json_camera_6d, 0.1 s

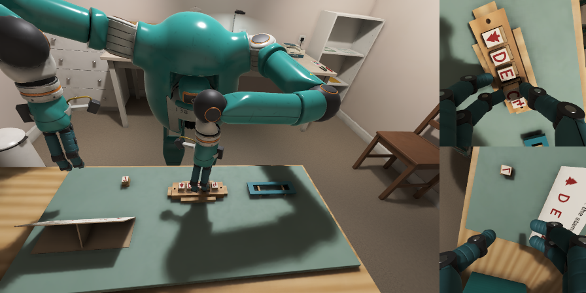R -336 20 454, -10 77 63, 47 60 -65, 42, tips 0 -30 146, 12 30 146, -12 29 147. L -44 97 568, -10 77 63, 27 -59 77, 23, tips 0 16 146, 12 -32 146, -12 -15 147. Base. Camera 504, 11 -77 -63
{"right": {"position": [-0.336, 0.020, 0.454], "rotation": [0.877, -0.227, 0.423, 0.469, 0.596, -0.652], "gripper": 0.042, "thumb": [0.000, -0.030, 0.146], "index": [0.012, 0.030, 0.146], "middle": [-0.012, 0.029, 0.147]}, "left": {"position": [-0.044, 0.097, 0.568], "rotation": [-0.958, -0.244, 0.149, 0.268, -0.585, 0.765], "gripper": 0.023, "thumb": [0.000, 0.016, 0.146], "index": [0.012, -0.032, 0.146], "middle": [-0.012, -0.015, 0.147]}, "base": [0.000, 0.000, 0.000]}

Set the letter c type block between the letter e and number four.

{"right": {"position": [-0.336, 0.020, 0.454], "rotation": [0.877, -0.227, 0.423, 0.469, 0.596, -0.652], "gripper": 0.043, "thumb": [0.000, -0.030, 0.146], "index": [0.012, 0.030, 0.146], "middle": [-0.012, 0.029, 0.147]}, "left": {"position": [-0.043, 0.098, 0.569], "rotation": [-0.956, -0.250, 0.156, 0.277, -0.583, 0.764], "gripper": 0.008, "thumb": [0.000, 0.010, 0.144], "index": [0.012, -0.033, 0.146], "middle": [-0.012, -0.004, 0.143]}, "base": [0.000, 0.000, 0.000]}
